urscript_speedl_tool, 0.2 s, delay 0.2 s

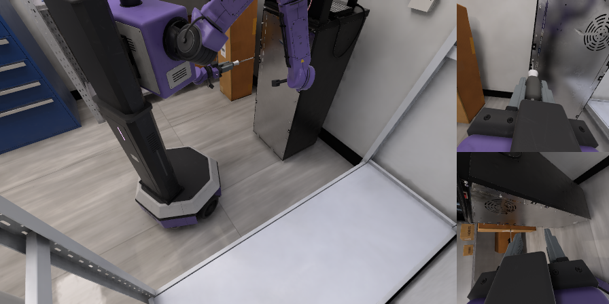R 280 504 844, 23 50 83, 39 74 -55, 47. L -13 639 1216, 86 0 51, 51 5 -86, 29. Base. Camera 1312, -2 76 65, 100 3 0

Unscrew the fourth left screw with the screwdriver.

speedl(in_tool([-0.051, 0.085, 0.057, 0.00, 0.00, 0.00]), a=5) # right
rq_move(128) # right
speedl(in_tool([-0.114, 0.006, -0.001, 0.00, 0.00, 0.00]), a=5) # left
rq_move(202) # left
set_base([0.000, 0.000, 0.00])
